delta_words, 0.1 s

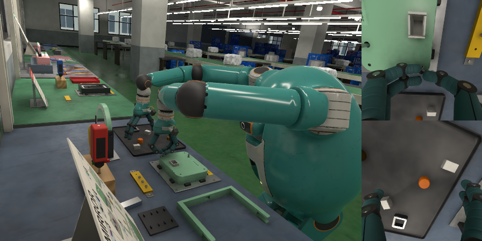R -145 429 1071, -1 100 1, -61 0 -79, 126, tips 0 -81 142, 12 79 143, -12 79 143. L -31 430 870, -1 100 0, -86 -1 -50, 1, tips 0 10 129, 12 -9 130, -12 -7 129. Base. Camera 483, 3 31 95, 100 -9 0

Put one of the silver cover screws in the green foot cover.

R right 0t500500500i500500500m500500500 L down 1 tipaway 0 close 1t500499500i500503498m500500500
